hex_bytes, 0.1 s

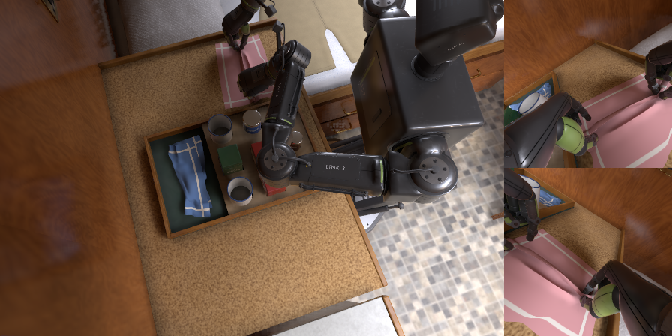R -43 955 740, 8 98 -17, -93 1 -36, 0, tips 16 37 124, 17 51 124, 7 45 63, -10 43 56, -22 41 51. L 0 930 576, -3 98 20, 98 -1 21, 14, tips 15 -27 124, 15 -67 125, 6 -43 74, -10 -40 66, -22 -39 59. Base. Camera 969, 0 95 32, 100 0 0

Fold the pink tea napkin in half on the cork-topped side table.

8067FF7DF800800800FFF8008008008008008008008008008008008008008008008357F77E37FE8337F6C7D800800800800800800800800800800800800800800800800800800
